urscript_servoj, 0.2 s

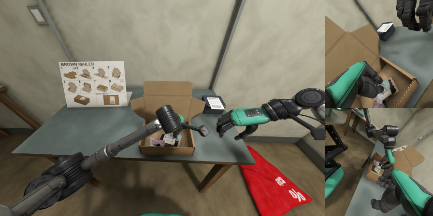R joints 17 62 -2 116 104 -82 -52, 400 -241 942, 1 13 -99, 16 98 13, 45, tips 15 17 124, 21 76 125, 4 76 125, -13 77 122, -28 80 109. L joints 47 17 -58 115 18 -94 46, 447 -45 881, 0 2 -100, -95 32 1, 1, tips 13 -33 125, 21 -48 125, 4 -50 126, -12 -47 121, -28 -49 109. Torso joints 239. Base. Camera 146 4 1299, 75 4 -66, 4 -100 -1
servoj([0.3014, 1.0880, -0.0377, 2.0232, 1.8128, -1.4325, -0.9010]) # right
rq_move(136) # right
set_thumb([0.015, 0.017, 0.124]) # right
set_index([0.021, 0.076, 0.125]) # right
set_middle([0.004, 0.076, 0.125]) # right
set_ring([-0.013, 0.077, 0.122]) # right
set_little([-0.028, 0.080, 0.109]) # right
servoj([0.8281, 0.2896, -1.0051, 2.0008, 0.3102, -1.6364, 0.7978]) # left
rq_move(253) # left
set_thumb([0.013, -0.033, 0.125]) # left
set_index([0.021, -0.048, 0.125]) # left
set_middle([0.004, -0.050, 0.126]) # left
set_ring([-0.012, -0.047, 0.121]) # left
set_little([-0.028, -0.049, 0.109]) # left
set_torso([0.239])
set_base([0.000, 0.000, 0.0000])

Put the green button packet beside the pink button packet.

servoj([0.3006, 1.0879, -0.0372, 2.0228, 1.8130, -1.4325, -0.9016]) # right
rq_move(137) # right
set_thumb([0.015, 0.016, 0.124]) # right
set_middle([0.004, 0.077, 0.125]) # right
servoj([0.7829, 0.3108, -1.0307, 1.9761, 0.2705, -1.5643, 0.8065]) # left
rq_move(255) # left
set_thumb([0.016, -0.051, 0.120]) # left
set_index([0.020, -0.041, 0.122]) # left
set_middle([0.004, -0.046, 0.124]) # left
set_ring([-0.012, -0.047, 0.122]) # left
set_base([0.000, 0.000, -0.0001])
